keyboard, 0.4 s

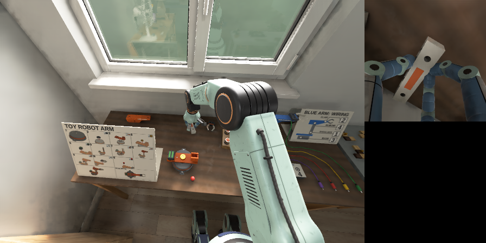R 55 665 486, 0 100 0, -98 0 -22, 18, tips 0 -25 146, 7 11 141, -6 11 142. Base. Camera 724, 0 78 62, 100 0 0

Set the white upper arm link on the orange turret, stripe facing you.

> x15 B -39 -39 -0.2
